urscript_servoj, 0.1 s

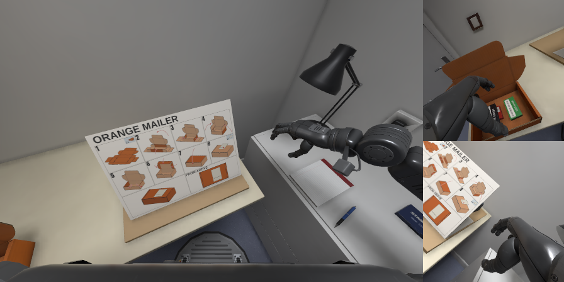R joints -1 72 3 133 76 -47 1, 378 -239 1055, 26 22 -94, 72 60 34, 64, tips 15 7 124, 23 86 125, 6 87 126, -10 41 66, -21 39 60. L joints -52 22 107 106 94 -98 -21, -19 599 1056, 18 -20 -96, -88 -48 -7, 91, tips 15 6 124, 24 -100 125, 6 -100 125, -10 -40 66, -22 -39 60. Torso joints 358. Base. Camera 67 0 1446, 64 0 -77, 0 -100 0
servoj([-0.0259, 1.2498, 0.0579, 2.3232, 1.3324, -0.8136, 0.0227]) # right
rq_move(84) # right
set_thumb([0.015, 0.007, 0.124]) # right
set_index([0.023, 0.086, 0.125]) # right
set_middle([0.006, 0.087, 0.126]) # right
set_ring([-0.010, 0.041, 0.066]) # right
set_little([-0.021, 0.039, 0.060]) # right
servoj([-0.9075, 0.3800, 1.8729, 1.8578, 1.6421, -1.7061, -0.3621]) # left
rq_move(13) # left
set_thumb([0.015, 0.006, 0.124]) # left
set_index([0.024, -0.100, 0.125]) # left
set_middle([0.006, -0.100, 0.125]) # left
set_ring([-0.010, -0.040, 0.066]) # left
set_little([-0.022, -0.039, 0.060]) # left
set_torso([0.358])
set_base([0.000, 0.000, 0.0000])

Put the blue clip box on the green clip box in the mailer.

servoj([-0.0234, 1.2498, 0.0553, 2.3224, 1.3326, -0.8137, 0.0224]) # right
set_ring([-0.010, 0.041, 0.065]) # right
servoj([-0.9308, 0.3632, 1.9302, 1.9703, 1.7577, -1.7618, -0.2153]) # left
rq_move(12) # left
set_ring([-0.010, -0.041, 0.065]) # left
set_little([-0.021, -0.039, 0.060]) # left
